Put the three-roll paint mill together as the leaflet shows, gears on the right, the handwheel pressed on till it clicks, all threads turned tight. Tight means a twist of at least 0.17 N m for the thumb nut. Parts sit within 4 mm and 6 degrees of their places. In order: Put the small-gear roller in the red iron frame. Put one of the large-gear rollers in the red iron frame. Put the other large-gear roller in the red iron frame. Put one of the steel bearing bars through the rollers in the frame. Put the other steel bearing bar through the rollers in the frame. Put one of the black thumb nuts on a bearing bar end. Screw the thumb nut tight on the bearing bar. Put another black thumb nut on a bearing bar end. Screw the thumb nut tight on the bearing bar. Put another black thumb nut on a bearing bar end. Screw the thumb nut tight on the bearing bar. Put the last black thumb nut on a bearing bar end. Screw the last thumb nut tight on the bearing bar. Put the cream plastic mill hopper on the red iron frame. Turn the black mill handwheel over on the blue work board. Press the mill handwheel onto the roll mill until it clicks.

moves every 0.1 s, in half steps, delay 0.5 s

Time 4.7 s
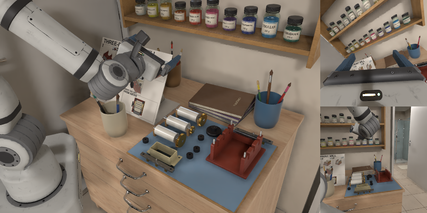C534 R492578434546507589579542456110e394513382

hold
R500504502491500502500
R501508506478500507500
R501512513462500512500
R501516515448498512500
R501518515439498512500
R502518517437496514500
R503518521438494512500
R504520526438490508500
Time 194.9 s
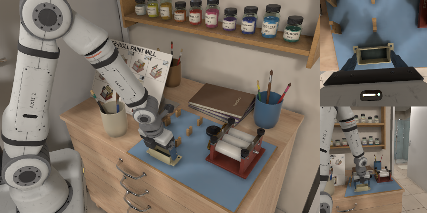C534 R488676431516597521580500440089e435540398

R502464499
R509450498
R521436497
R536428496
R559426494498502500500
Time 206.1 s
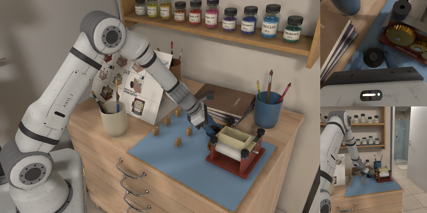C534 R539680461561579495492500400057e457562426

hold
R500490500
R498480500
R499462498502502500500
R499448498504502501500
R496430491509506504500
R492418482515510508500
R487410468525518514500
R482410457536526521500
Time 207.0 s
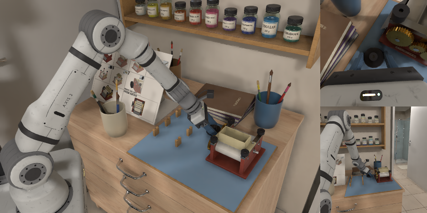C534 R539678461561579495492500400057e456561425

R478420445543534525500
R474434436546540530500
R472450427548548532500
R469462423550554533500
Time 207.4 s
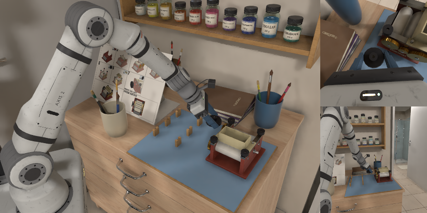C534 R538664458558581498488506401057e449553419

R468480418552556533500
R470496419552556533500
R472516421549554534500
R471530423549552534500
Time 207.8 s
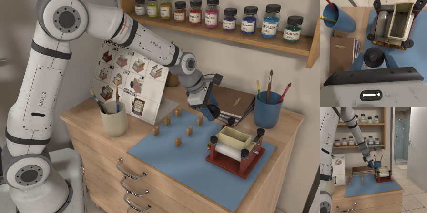C534 R534646447544589512461531413057e440543403

R474546428551548535500
R477556433554544533500
R479570441552538533500
R482580448548530530500
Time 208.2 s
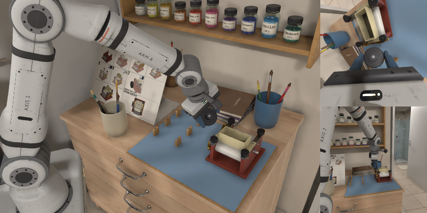C534 R527642428529590534419542458057e434538389

R485584459539522526500
R489582471530514520500
R492564482520508513500
R497546489511504507500
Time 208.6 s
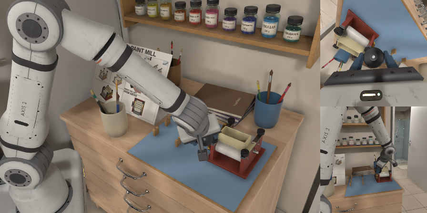C534 R521652412522578558403525504057e444542379

R499524498503502503500
R500508500
R500500500500500500500
R498498500
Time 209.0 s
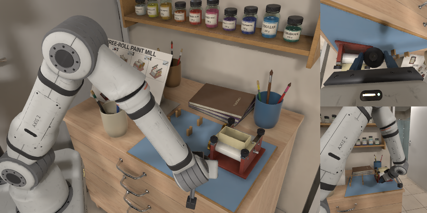C534 R518670404519564575403503522057e461554369

hold
R500502500
R500506500
R500508500
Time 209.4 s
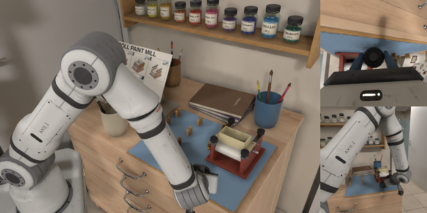C534 R518675404519562576403500524057e464557368

R500508500
R500508500
R500500500
hold
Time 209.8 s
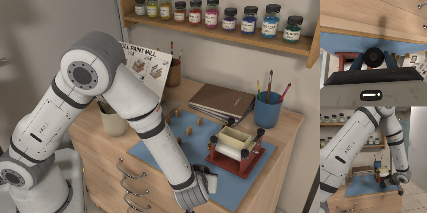C534 R518675404519562577403500524057e464557367

hold
hold
hold
hold
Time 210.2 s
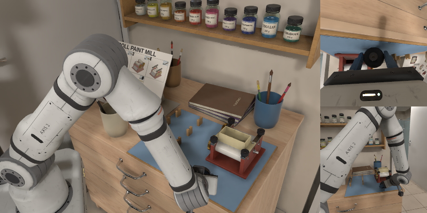C534 R518676404519561577403500523057e465558367

R500500500500500500514
hold
hold
hold
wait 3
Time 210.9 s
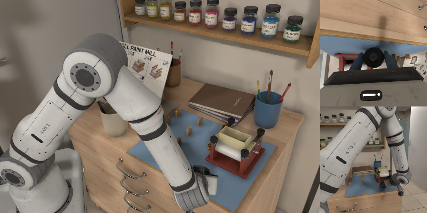C534 R518676404519561577403500524061e465558367

R500500500489500503500
R498502500475500508500
R498502501460500511500
R500502500450500513500
R500502500443500515500
R500502500440500517500
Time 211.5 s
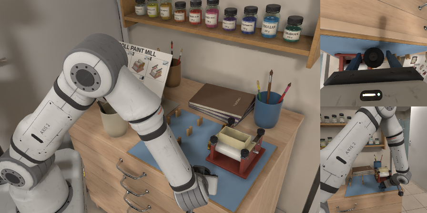C534 R518676404519561577403500524071e465558367

R502500500443500515500
R501500502445500514500
R502500500452500511500
R502500500463502508500
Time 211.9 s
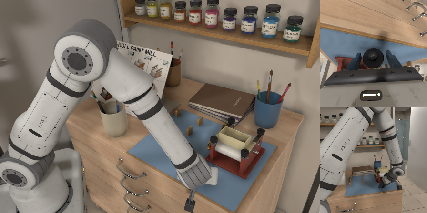C534 R518677404513581557403500523071e459552375

R500500498478502505500
hold
hold
hold
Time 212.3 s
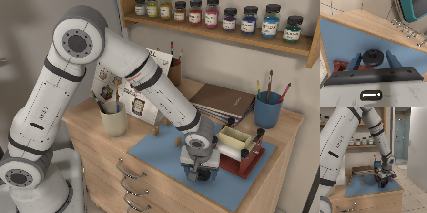C534 R518677404503599514403500523071e456549389

R499502498
R499504496500500500460
R499502498500498500460
R500500500500498500460
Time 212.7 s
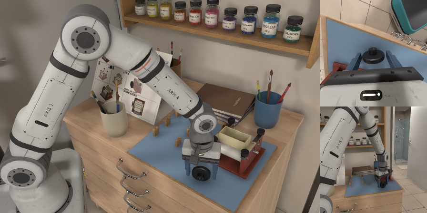C534 R518677404500600500403500524071e456550392

R500498500500500500460
R500500500500500500460
R500500500500500500490
R500500500500500500490
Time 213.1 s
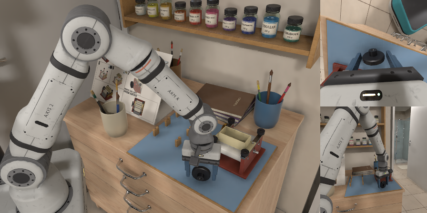C534 R518678403500600500403500523069e457550392

R500500500500500500490
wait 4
R500490500
R500478500
R500458500500502500500
R504442501502506500500
R516424502502516499500
